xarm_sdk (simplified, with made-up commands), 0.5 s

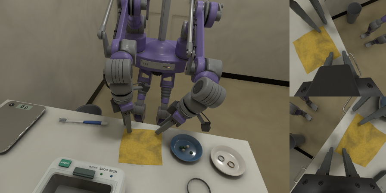R 636 -55 823, -4 9 -99, 85 53 1, 30. L 621 70 826, -13 -45 -88, -95 31 -2, 30. Camera 1046 46 1299, -78 -9 -62, -16 98 7
right.set_servo_cartesian([636.5, -55.2, 822.5, 179.3, -5.9, 122.0])
right.set_gripper_position(315)
left.set_servo_cartesian([621.4, 69.5, 825.6, -178.8, -27.9, -108.8])
left.set_gripper_position(320)

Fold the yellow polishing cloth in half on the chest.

right.set_servo_cartesian([641.9, -53.6, 810.5, 179.2, -5.9, 122.0])
right.set_gripper_position(102)
left.set_servo_cartesian([626.9, 67.4, 812.2, -178.9, -27.9, -108.8])
left.set_gripper_position(107)
